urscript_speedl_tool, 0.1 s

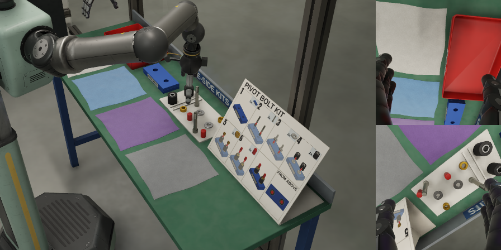R 5 1019 1442, -6 99 9, 3 -9 100, 126, tips 0 -75 145, 23 74 147, 0 74 147, -23 74 147. L -397 1003 2023, 0 100 -1, 85 1 52, 126, tips 0 76 145, 23 -74 147, 0 -74 147, -23 -74 147. Base. Camera 1224, 0 64 77, 100 0 0

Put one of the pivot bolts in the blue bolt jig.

speedl(in_tool([-0.033, -0.057, -0.024, 0.11, -0.05, 0.05]), a=5) # right
rq_move(0) # right
set_thumb([0.000, 0.000, 0.000]) # right
set_index([0.000, 0.000, 0.000]) # right
set_middle([0.000, 0.000, 0.000]) # right
set_ring([0.000, 0.000, 0.000]) # right
speedl(in_tool([0.000, 0.000, 0.000, 0.00, 0.00, 0.00]), a=5) # left
rq_move(0) # left
set_thumb([0.000, 0.000, 0.000]) # left
set_index([0.000, 0.000, 0.000]) # left
set_middle([0.000, 0.000, 0.000]) # left
set_ring([0.000, 0.000, 0.000]) # left
set_base([0.000, 0.000, 0.00])
